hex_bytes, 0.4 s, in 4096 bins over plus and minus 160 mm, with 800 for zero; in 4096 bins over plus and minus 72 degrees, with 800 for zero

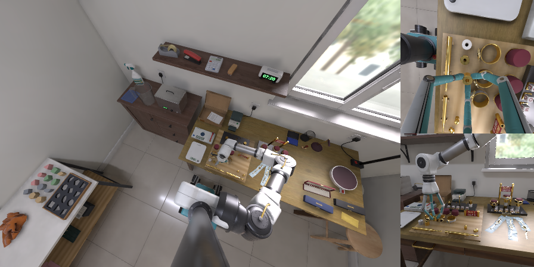R 170 1200 284, 0 100 0, 70 0 72, 19, tips 0 -15 198, 13 9 199, -13 9 199. Base. Camera 1257, 0 91 42, 100 0 0

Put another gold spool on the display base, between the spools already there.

854BF65AA800800800FA9800800800800800800800800800800800800
